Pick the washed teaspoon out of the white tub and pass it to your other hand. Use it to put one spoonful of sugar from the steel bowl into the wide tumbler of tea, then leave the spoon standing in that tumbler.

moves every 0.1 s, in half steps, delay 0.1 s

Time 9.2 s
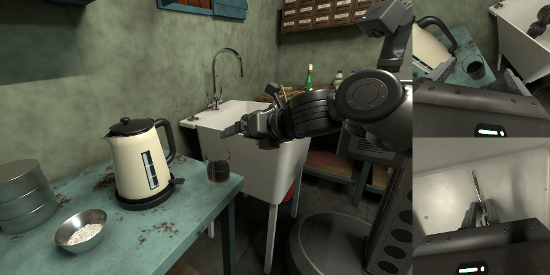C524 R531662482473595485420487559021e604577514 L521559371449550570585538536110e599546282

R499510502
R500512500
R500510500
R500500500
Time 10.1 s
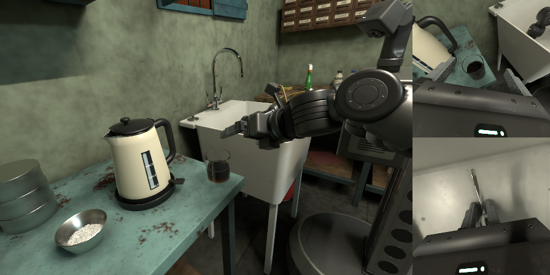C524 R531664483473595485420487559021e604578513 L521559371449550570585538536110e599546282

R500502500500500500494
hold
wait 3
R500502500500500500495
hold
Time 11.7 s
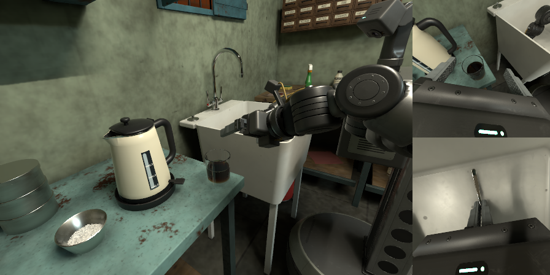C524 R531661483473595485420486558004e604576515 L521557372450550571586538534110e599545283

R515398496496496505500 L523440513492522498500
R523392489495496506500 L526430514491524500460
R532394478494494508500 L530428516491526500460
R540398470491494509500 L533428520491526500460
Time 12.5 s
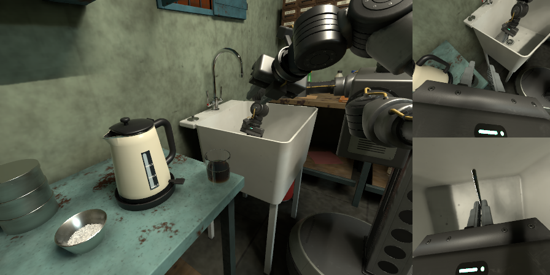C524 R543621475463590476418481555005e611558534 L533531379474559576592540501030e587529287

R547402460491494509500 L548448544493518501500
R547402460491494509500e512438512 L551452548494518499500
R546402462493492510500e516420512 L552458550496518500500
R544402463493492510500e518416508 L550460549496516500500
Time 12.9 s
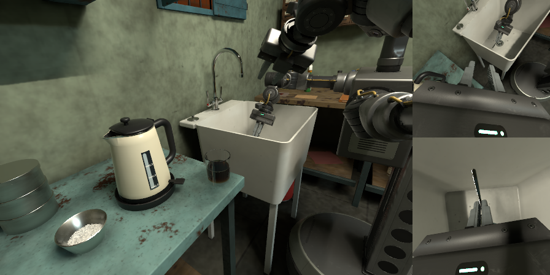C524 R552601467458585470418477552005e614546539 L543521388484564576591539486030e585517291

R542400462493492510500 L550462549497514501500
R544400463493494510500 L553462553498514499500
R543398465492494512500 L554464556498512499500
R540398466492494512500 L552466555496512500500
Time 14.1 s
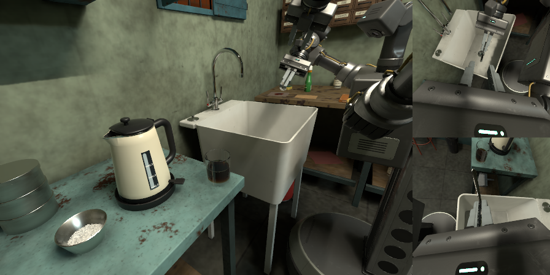C524 R575537449443567452418463545005e629506539 L572502420503571571584536460030e586487310

R514428489496494509500 L506524536
R508452493497496507500 L503528532
R503478497 L502524525
L501518518
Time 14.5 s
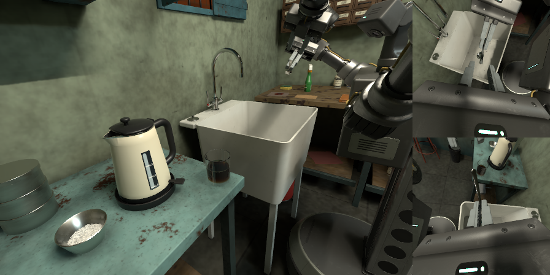C524 R578522447441562448419459543005e634499539 L574506427505571570583536458030e584483315

L500508509
R500500500
hold
hold
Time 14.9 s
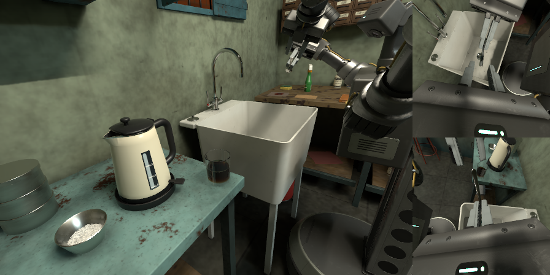C524 R578520447440561448420459543005e634499539 L574509430505571570583536458030e583482316

L501508507
L502516514502498501500
L501522522
L502524525
L503522521
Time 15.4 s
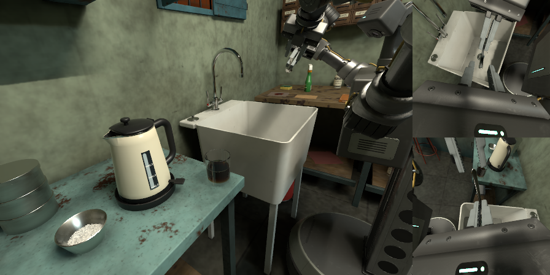C524 R578520447440561448420459543005e634499539 L575512433504570571584537459030e583481318

L503518517
hold
L501504503
L500500500
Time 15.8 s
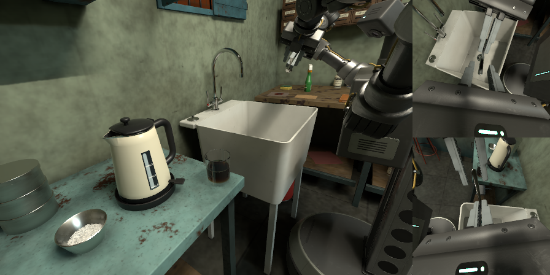C524 R578520447440561448420459543005e634499539 L575516436504570571584537459030e582479320

L500500500502500501491
hold
L500500500500500500500
hold
L500500500500500500491
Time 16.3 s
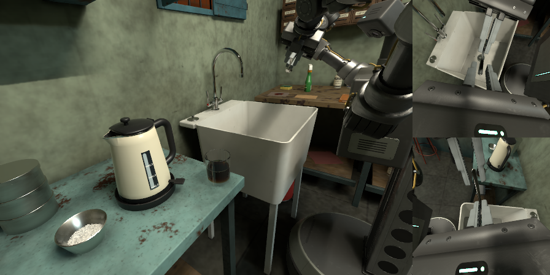C524 R578520447440561448420459543005e634499539 L575516436504570572583537459021e582479320

hold
L500498500500500500495
hold
L502500501500500500496
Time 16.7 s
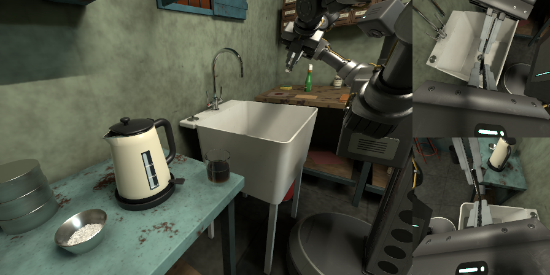C524 R578520447440561448420458543005e634499539 L575516436504570571583537459009e582479320

hold
L500500500
hold
R500500500498502499500
R500500500
hold
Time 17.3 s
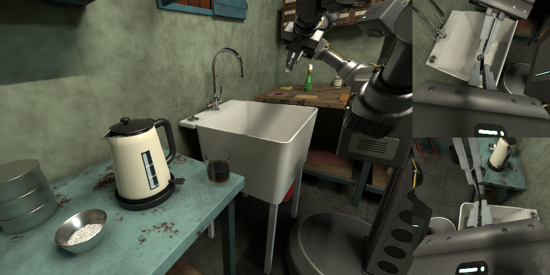C524 R578520447440561447420459543005e634499539 L575516436504570571583537459008e581479320

R500500500500500500520
hold
hold
hold
hold
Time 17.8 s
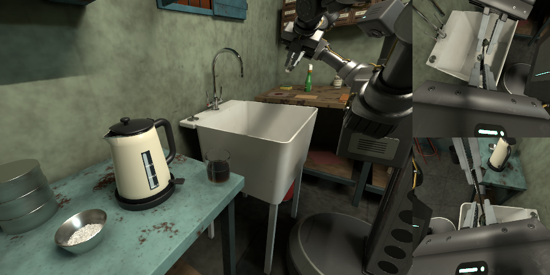C524 R578520447441561447420459543023e634499539 L575516436504570571583537459008e582479320

hold
R505494504
R514484513
R528474526500500500535
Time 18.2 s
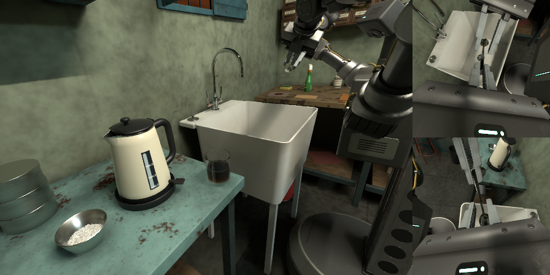C524 R579519447440561447420459543025e634499539 L575516436504570571583537459008e582479320

R538468537
R547470550 L496500494500498500500
R553476562 L485502480498496499500
R557480568 L470504460498490499500
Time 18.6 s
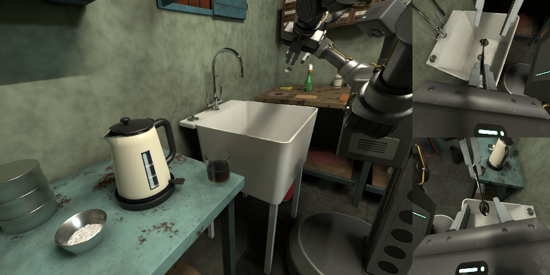C524 R587513456440561447420459543059e642498544 L574516435503570571584537460008e582480320

R556482570 L453506439498486499500
R556484570 L440510420498482499500
R556482570 L432512409496480498500
R554484569e588514538 L430512408496478498500
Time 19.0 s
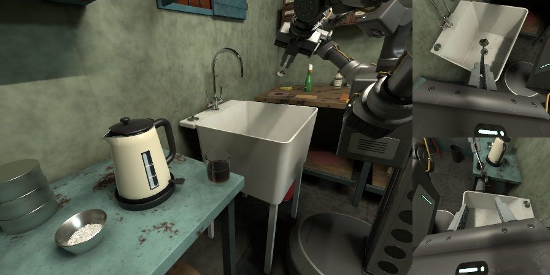C524 R598510470440560447420459543060e657501555 L564517422497570571588536468008e582488311

R553486571e601510534 L430512408496478498500
R547488559 L433512407496478500500
R536490545 L431512406494478499500
R520494524 L429512406495478497500
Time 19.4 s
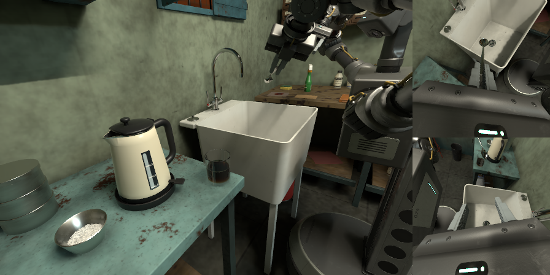C524 R609507483440560447420459543060e675504562 L550520403488572569592534481008e584500301

L428512407495478497500
L429512406496478498500
L429512406496478500500
L430512404496476500500
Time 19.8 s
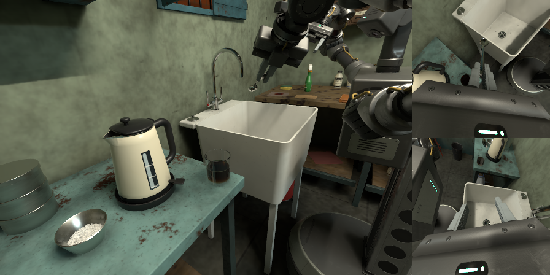C524 R610506486441561447420459543060e678505563 L536522384480573565595532494008e588504297

L431512406494476499500
L428512407495478497500
L426512407496478498500
L426512407496476498500e498486508
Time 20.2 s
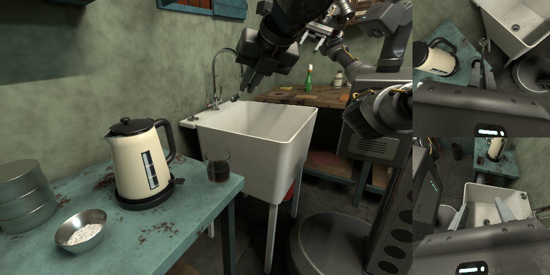C524 R610506486440561447420459543060e678505563 L521525365472575559595530507008e593503296

R500500500 L426512407496476500500
L425514410494476499500
L422514411494476499500
L419514412496476498500
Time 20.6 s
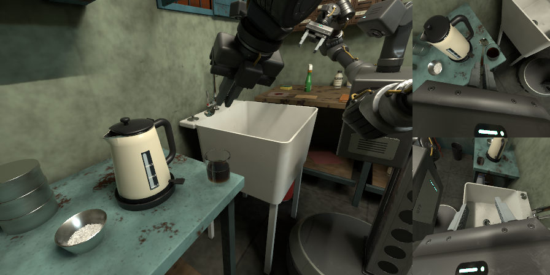C524 R610506486440561447420459543060e678505563 L506528347464577552593529522008e591500298

L417514413496474498500
L415516417496474498500
L413516420494474499500
L409518425494472499500
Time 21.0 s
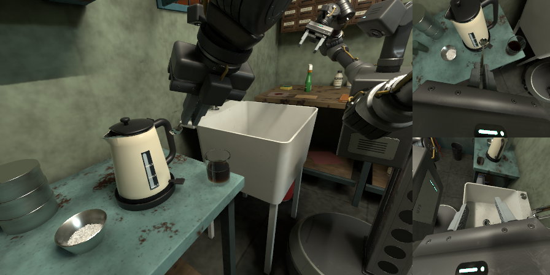C524 R610506486440561447420459543060e678505563 L490531329457579544589528537008e584496304

L402518431496470500500
L398522444496470500500
L392524457496470500500
L388526475495470497500
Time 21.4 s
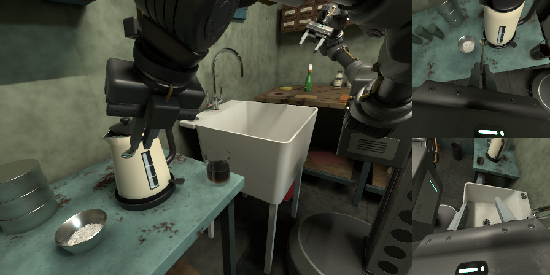C524 R610506486440561448420459543060e678505563 L470535316451581532580528553008e569494312

L388526490495468497500
L391532498496470500500
L402542501497474503500
L426554499497480501500
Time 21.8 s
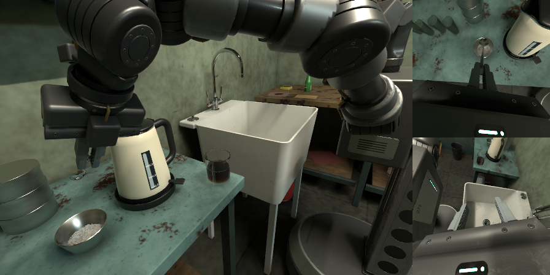C524 R610506486440561447420459543060e678505563 L451540314448583521570528566008e548499326

L454568499497488501500
L480566500499494502500
L495554502e500526476
L499530502e500518485
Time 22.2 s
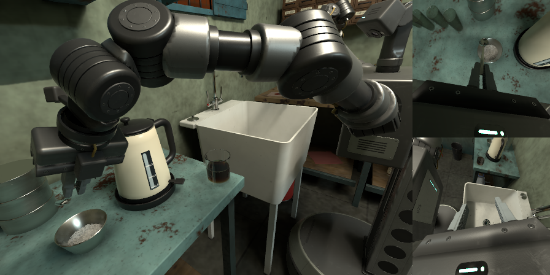C524 R610506486441561447420459543060e678505563 L440554314446583514563529572008e540507329

hold
hold
L502500501
hold
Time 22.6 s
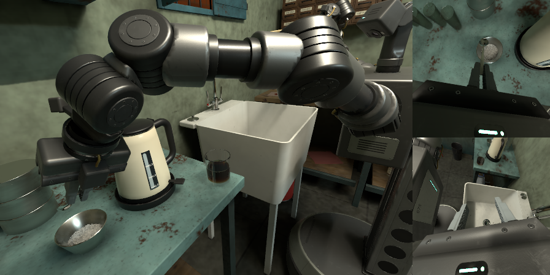C524 R610506486441561447420459543060e678505563 L440557314446583514563529572008e540509327

hold
L499504497498504499500
L501510494494508499500
L502520492489516499500
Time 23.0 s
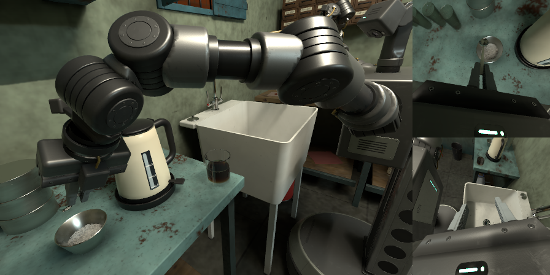C524 R610506486441561447420459543060e678505563 L440558314446583514564529571008e540509328

L503526488485522500500
L505534485481526498500
L505536485479528497500
L505536485479528497500
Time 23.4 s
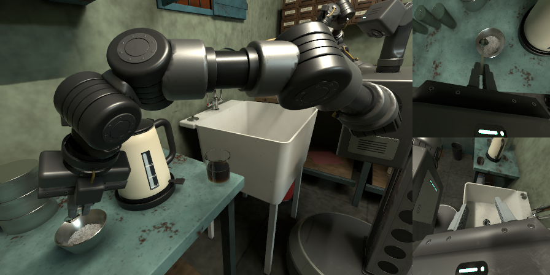C524 R610506486441561447420459543060e678505563 L441564311449585513575536556008e539511327

L504532486480524500500
L504530491487518500500
L503530495493512501500
L500530500498506504500
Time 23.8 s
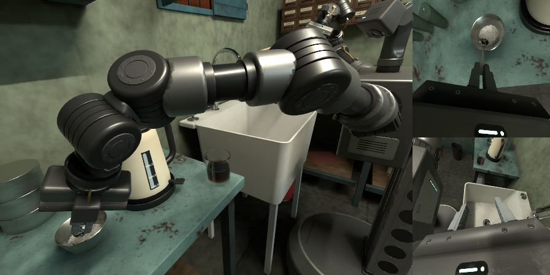C524 R610506486441561447420459543060e678505563 L441570309452587511582541540008e539513327

L501532503502502505500
L500530504508500510500
L500524504512500517500
L500524509514500522500
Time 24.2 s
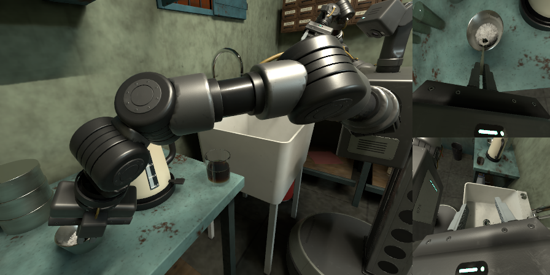C524 R610506486441561447420459543060e678505563 L441577310447584514581544539008e541515322

L501524516518498524500
L507520523522494515500
L511512525523488502500
L515506525527484495500e512526479
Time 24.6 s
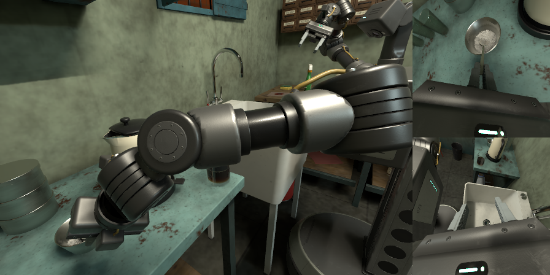C524 R610506485441561447420459543060e678505563 L442581313437574523574548547008e550524309

L515504520528482491500e508528484
L514504513532482493500
L511504505533482495500
L508506506534486498500
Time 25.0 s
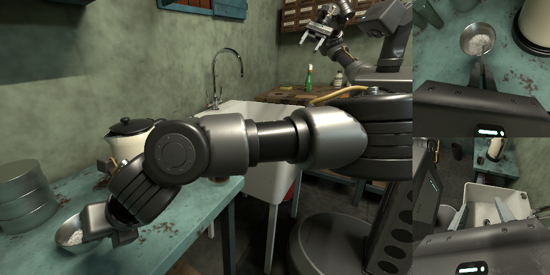C524 R610506486441561447420459543060e678505563 L445582316437572530568533565008e552529305

L506506507534488503500
L501508507533490511500
L499510506531494519500
L497512501528496524500
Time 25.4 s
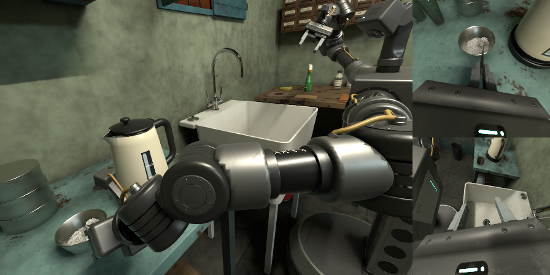C524 R610506486441561447420459543060e678505563 L446584318431561540561519577008e556537300

L497512497526498525500
L495510496524500529500
L494506495521500527500
L497504497513500519500
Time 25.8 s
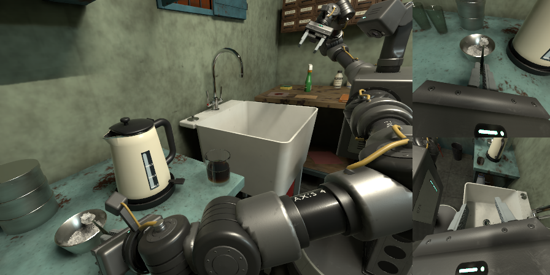C524 R610506486441561447420459543060e678505563 L445586317422539549558515580008e562542295

hold
hold
hold
hold
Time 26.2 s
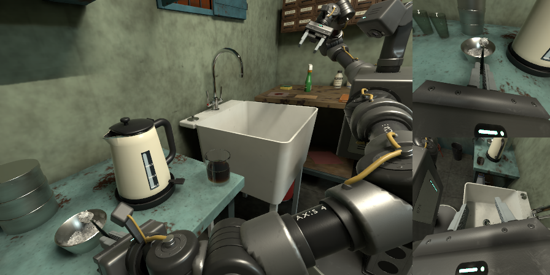C524 R610506486441561447420459543060e678505563 L444586317420532550557516581008e563545295

L500478496505500504500
L500454491507500510500
L507438490507500510500
L515438496504500506500
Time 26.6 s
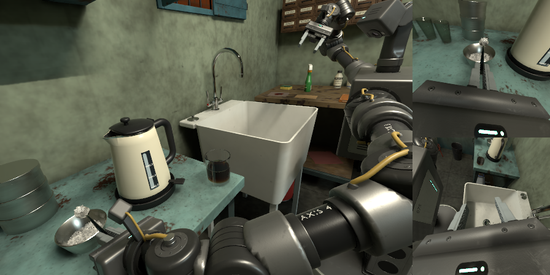C524 R610506486441561447420459543060e678505563 L444581316418528551556516581008e564544294

L532450508503502503500
L549464523501504503500
L562480533501504503500
L566492539500504500500
